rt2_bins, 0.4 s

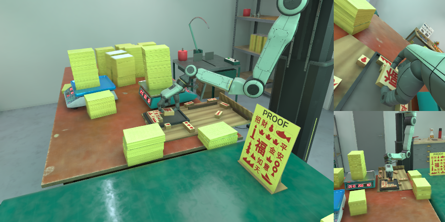R 464 -399 846, 14 -4 -99, 96 -25 14, 34, tips 21 20 137, 20 93 138, 8 54 76, -13 51 68. Base. Camera 1111 614 1439, -48 -76 -44, -83 55 -4

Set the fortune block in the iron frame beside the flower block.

0 132 126 128 127 127 130 214 128 128 128 128 128 128 128 128 128 128 128 128 128 128 128
